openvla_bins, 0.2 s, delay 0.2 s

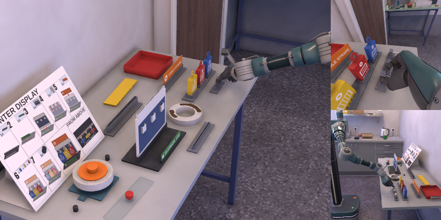R 222 -128 2115, -58 44 68, 44 -53 72, 2, tips 15 35 124, 16 61 125, 6 44 68, -10 40 60, -21 39 54. Base. Camera 1893, 0 -84 -55

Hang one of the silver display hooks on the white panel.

128 124 126 128 128 128 0 128 128 128 128 128 128 128 128 127 128 128 127 128 128 128 128 128 128
